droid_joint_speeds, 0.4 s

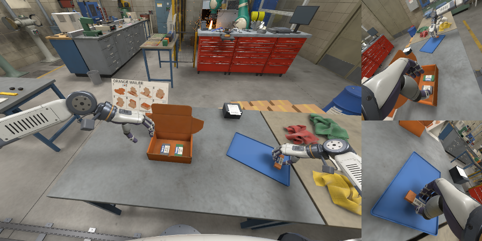R joints -8 59 13 75 95 -74 -75, 418 -553 843, 0 0 -100, 65 76 0, 23, tips 16 27 124, 21 65 125, 4 65 125, -13 64 121, -27 62 109. L joints 84 64 -83 119 113 -52 -21, 437 135 1071, -12 -19 -97, -34 93 -14, 50, tips 15 -14 124, 21 -80 126, 4 -79 125, -12 -80 121, -28 -82 110. Torso joints 745. Base. Head -2 45. Camera 132 -4 1459, 71 -3 -70, -4 -100 0

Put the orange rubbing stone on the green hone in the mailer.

[-0.13, 0.16, 0.23, 0.20, 0.09, -0.12, 0.21, 0.92, 0.000, 0.000, 0.000, 0.000, 0.000, 0.000, 0.000, 0.000, 0.000, 0.000, 0.000, 0.000, 0.000, 0.000, 0.000, 0.00, 0.00, 0.00, 0.00, 0.00, 0.00, 0.00, 0.48, 0.000, 0.000, 0.000, 0.000, 0.000, 0.000, 0.000, 0.000, 0.000, 0.000, 0.000, 0.000, 0.000, 0.000, 0.000, -0.001, 0.000, 0.000, 0.000, 0.00, 0.00]
